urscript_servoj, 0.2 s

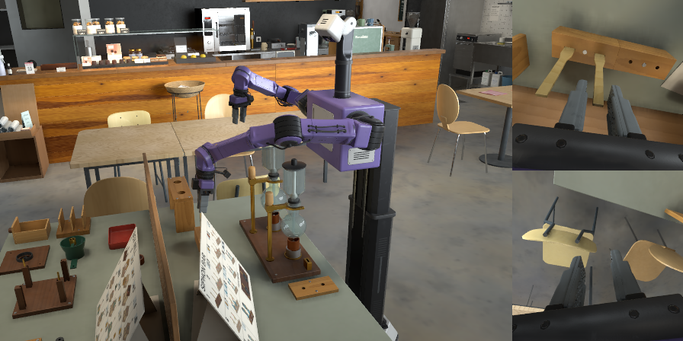R joints 145 98 60 126 29 150 -150, 361 -423 386, 6 -13 -99, 89 45 0, 35. L joints 101 3 53 60 -48 -71 71, 625 33 183, 16 1 -99, -3 100 0, 28. Torso joints 820. Base. Camera 840 1566 917, -25 -90 -36, -96 28 -2
servoj([2.5228, 1.7021, 1.0455, 2.2068, 0.5013, 2.6263, -2.6179]) # right
rq_move(161) # right
servoj([1.7587, 0.0541, 0.9224, 1.0392, -0.8402, -1.2343, 1.2434]) # left
rq_move(178) # left
set_torso([0.820])
set_base([0.000, 0.000, 0.0000])

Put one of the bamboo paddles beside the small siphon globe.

servoj([1.7583, 0.0528, 0.9225, 1.0374, -0.8393, -1.2353, 1.2434]) # left
rq_move(254) # left
set_base([0.000, 0.000, -0.0001])
